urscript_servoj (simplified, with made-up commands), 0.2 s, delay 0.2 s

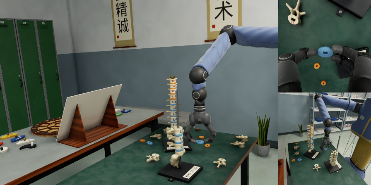R joints 101 26 -121 118 -62 -4 158, 621 -70 68, 1 2 -100, 93 36 2, 37, tips 0 -31 158, 15 29 160, -15 29 160. Torso joints 645. Base. Camera 55 1116 596, 62 -77 -18, -79 -61 -7
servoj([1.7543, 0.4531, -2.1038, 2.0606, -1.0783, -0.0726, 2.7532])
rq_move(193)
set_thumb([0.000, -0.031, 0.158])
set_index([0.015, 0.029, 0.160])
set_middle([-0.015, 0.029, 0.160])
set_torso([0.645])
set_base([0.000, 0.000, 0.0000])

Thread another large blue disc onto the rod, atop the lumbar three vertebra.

servoj([1.7414, 0.5293, -2.1332, 2.2193, -1.0921, -0.1631, 2.9056])
rq_move(218)
set_thumb([0.000, -0.028, 0.157])
set_index([0.015, 0.027, 0.159])
set_middle([-0.015, 0.027, 0.159])
